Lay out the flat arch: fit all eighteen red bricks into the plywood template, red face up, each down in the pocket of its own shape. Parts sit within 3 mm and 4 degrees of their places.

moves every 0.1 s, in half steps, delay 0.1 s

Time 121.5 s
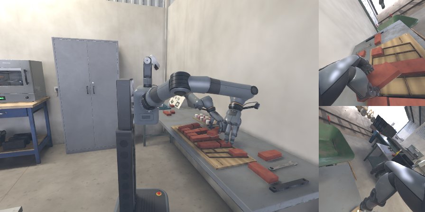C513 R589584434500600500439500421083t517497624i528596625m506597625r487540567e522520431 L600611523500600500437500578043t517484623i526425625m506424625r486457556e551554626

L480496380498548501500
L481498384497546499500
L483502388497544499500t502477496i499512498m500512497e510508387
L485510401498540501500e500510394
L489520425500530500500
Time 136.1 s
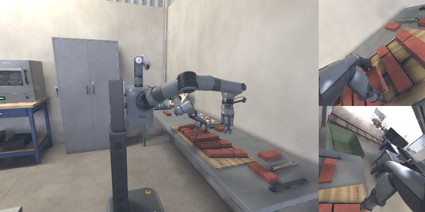C513 R596584466499600500461499408083t517497624i528596625m506597625r487540567e533520447 L572616521500600500405500469069t517496624i527410625m506410625r486457556e526559603

hold
hold
hold
L495518498502500499500
L490536495
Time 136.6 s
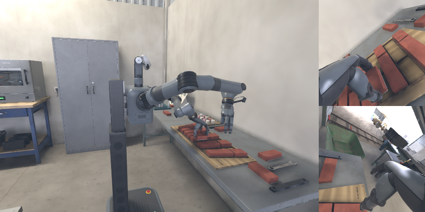C513 R596583466499600500461499408083t517497624i528596625m506597625r487540567e533520447 L572618520500600499405500470069t517496624i527410625m506410625r486457556e526560601

L492536496502500499500
L498528501t501485500i500507500m500508499
L498524501t500495500i500502500m500503500
L498520501t500501500i500499500m500499500
Lt500501500i500499500m500499500
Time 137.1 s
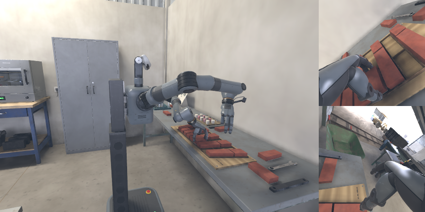C513 R597583466499600500461499408083t517497624i528596625m506597625r487540567e533520447 L571626519500600501405501470069t517496624i527410625m506410625r486457556e526564600

Lt500501500i500498500m500498500
L500502500
Lm500499500
hold
hold
L501472502e503480503
